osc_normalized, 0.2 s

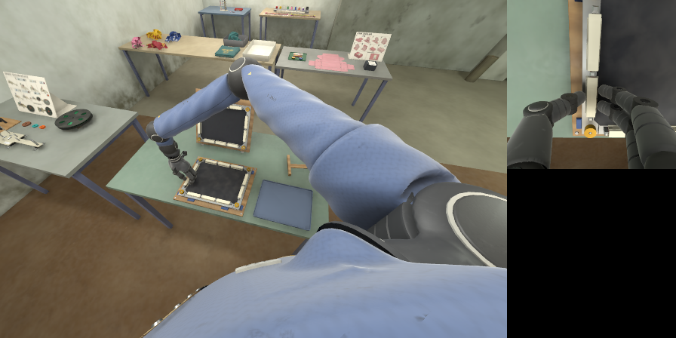R 783 107 52, -2 -2 -100, -62 -78 3, 20, tips 0 -22 177, 15 21 178, -15 21 178. Base. Camera 128 -32 873, 56 -24 -80, -39 -92 0

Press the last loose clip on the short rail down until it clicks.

[0.001, -0.003, 0.003, 0.000, 0.000, 0.000, 0.71, 0.000, 0.000, 0.000, 0.000, 0.000, 0.000, 0.000, 0.000, 0.000, 0.000, 0.000, 0.000]
